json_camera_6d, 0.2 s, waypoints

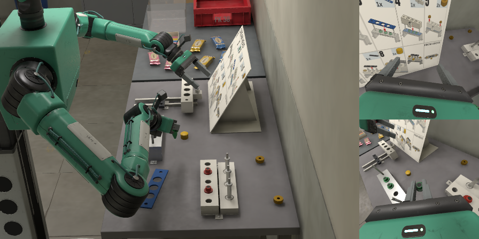R -21 22 2031, 51 14 85, 81 26 -53, 16. L 85 -156 2308, 74 67 -2, -44 47 -77, 102. Base. Camera 1195, -5 -86 -51
{"right": {"position": [-0.021, 0.022, 2.031], "rotation": [0.291, -0.956, -0.021, 0.808, 0.258, -0.530], "gripper": 0.016}, "left": {"position": [0.085, -0.156, 2.308], "rotation": [0.503, -0.577, -0.644, -0.441, 0.470, -0.765], "gripper": 0.102}, "base": [0.000, 0.000, 0.000]}

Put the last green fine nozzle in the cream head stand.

{"right": {"position": [-0.060, 0.007, 2.071], "rotation": [0.180, -0.983, 0.042, 0.927, 0.155, -0.343], "gripper": 0.000}, "left": {"position": [0.085, -0.156, 2.308], "rotation": [0.503, -0.576, -0.644, -0.441, 0.470, -0.765], "gripper": 0.102}, "base": [0.000, 0.000, 0.000]}
